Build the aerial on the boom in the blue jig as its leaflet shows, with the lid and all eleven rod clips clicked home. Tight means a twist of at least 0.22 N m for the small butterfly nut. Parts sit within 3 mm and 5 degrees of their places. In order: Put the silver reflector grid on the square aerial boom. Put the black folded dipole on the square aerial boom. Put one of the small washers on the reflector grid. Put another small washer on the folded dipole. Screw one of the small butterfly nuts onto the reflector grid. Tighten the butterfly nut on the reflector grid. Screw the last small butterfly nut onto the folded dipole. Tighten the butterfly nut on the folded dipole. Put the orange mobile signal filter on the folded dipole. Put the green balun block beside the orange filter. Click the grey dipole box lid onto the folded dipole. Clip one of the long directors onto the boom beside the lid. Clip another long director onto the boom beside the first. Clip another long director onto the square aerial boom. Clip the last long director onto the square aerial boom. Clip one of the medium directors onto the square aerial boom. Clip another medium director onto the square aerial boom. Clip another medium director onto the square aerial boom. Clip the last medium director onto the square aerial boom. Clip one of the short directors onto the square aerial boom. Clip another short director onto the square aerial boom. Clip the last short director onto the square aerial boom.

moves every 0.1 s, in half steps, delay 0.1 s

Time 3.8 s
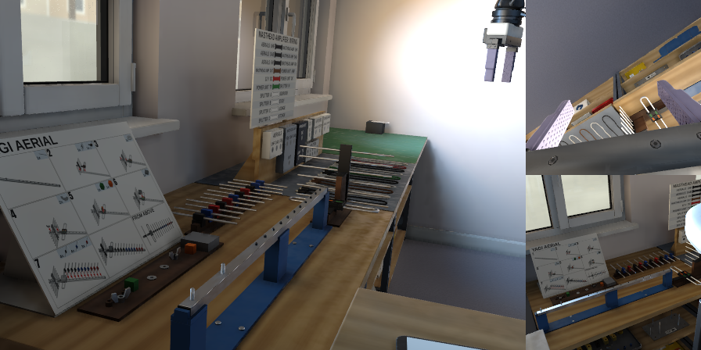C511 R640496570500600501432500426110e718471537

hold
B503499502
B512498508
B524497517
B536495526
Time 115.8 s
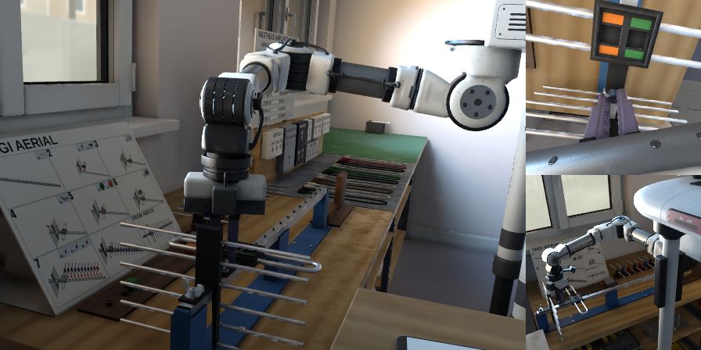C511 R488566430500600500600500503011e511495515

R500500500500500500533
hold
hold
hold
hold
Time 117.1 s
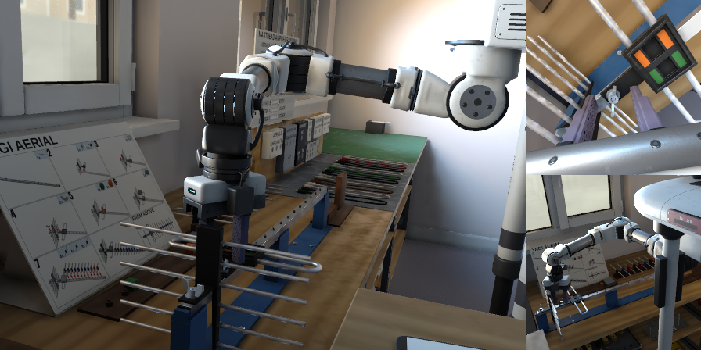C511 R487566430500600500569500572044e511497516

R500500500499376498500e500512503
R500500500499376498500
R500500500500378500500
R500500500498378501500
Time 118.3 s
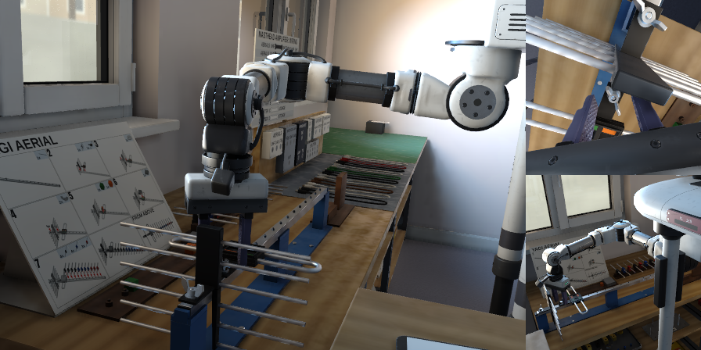C511 R488566430500600500406500467044e510501516

R500500500499376498500
R498502501499378498500
R500502500500378500500
R500500500500376500500
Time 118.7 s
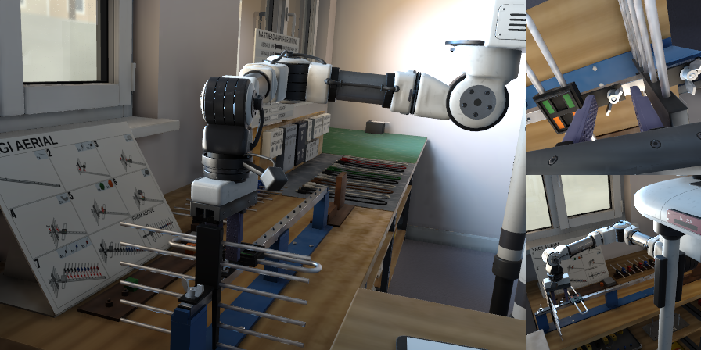C511 R488566430501600500466500406044e510502516

R500498500499376498500
R500500500499376498500
R500500500500376500500e500508500
R500500500500384500460
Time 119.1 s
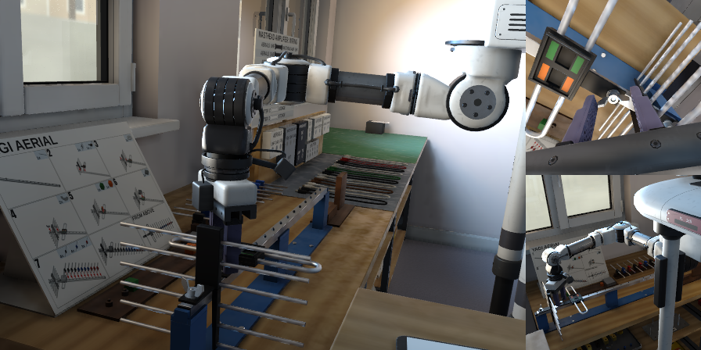C511 R488566430501600500552500414044e510502516

R500500500500426500460
R500500500500472500460
R500500500
hold
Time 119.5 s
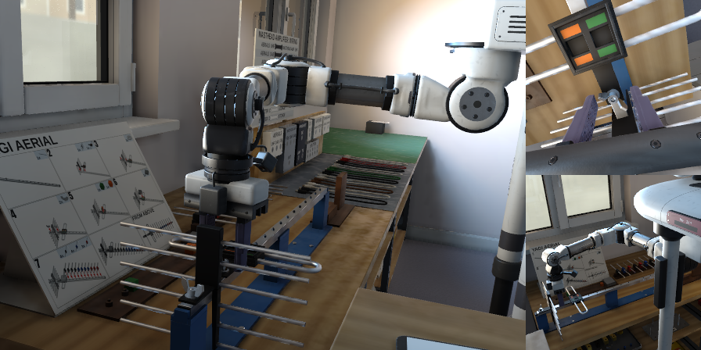C511 R488566430500600501589500455044e510503516

R500500500500500500470
hold
hold
hold
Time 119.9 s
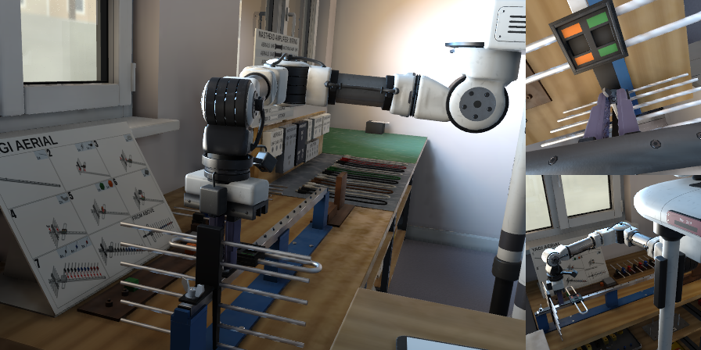C511 R488566430500600501589500455011e510503516

hold
R500500500500550500500
R502500499500600500500
R502500499500622500500
R500500500500622500500
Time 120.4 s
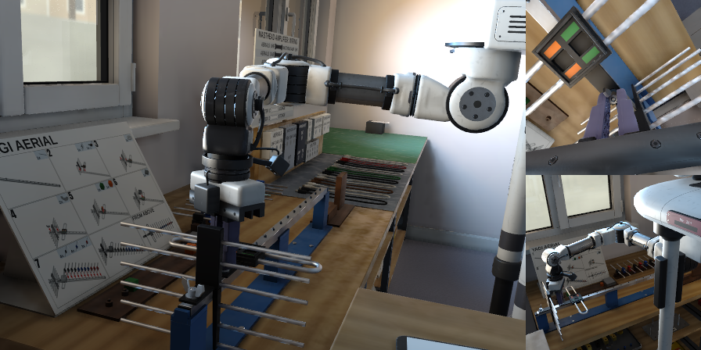C511 R488566429500600501560500420011e510503516

R500500500500622500500e501502504
R499500498500624500500
R499500498501624502500
R499500498501624502500
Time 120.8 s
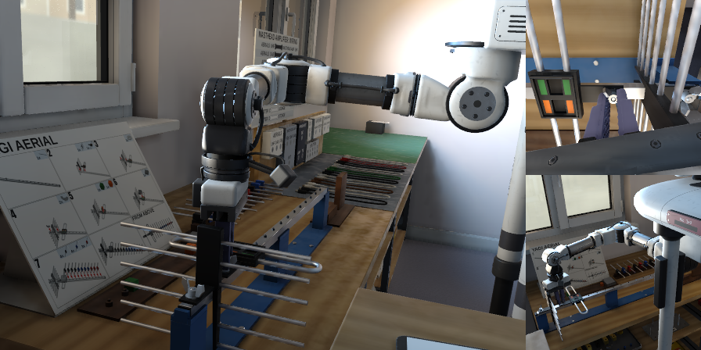C511 R488566429501600500476500403011e510502516

R500500500501622502500
R498500501500624500500e500500500
R498500501502624499500
R498500501502624499500
